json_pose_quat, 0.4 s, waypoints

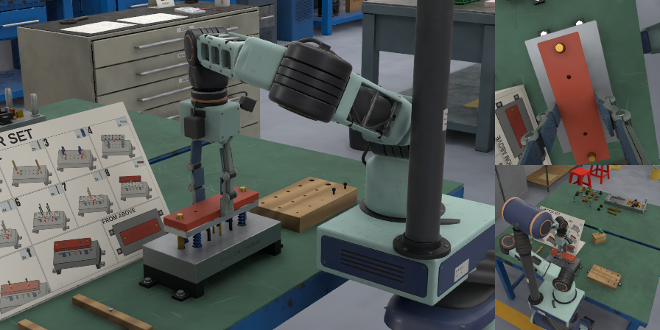R 318 180 952, 0 -1 -100, -100 0 0, 55. Base. Camera -624 1220 1484, 60 -73 -32, -77 -63 -1
{"arm": {"position": [0.318, 0.180, 0.952], "rotation": [0.003, 0.706, -0.708, 0.003], "gripper": 0.055}, "base": [0.000, 0.000, 0.000]}

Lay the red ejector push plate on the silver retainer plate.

{"arm": {"position": [0.318, 0.180, 0.951], "gripper": 0.068}}
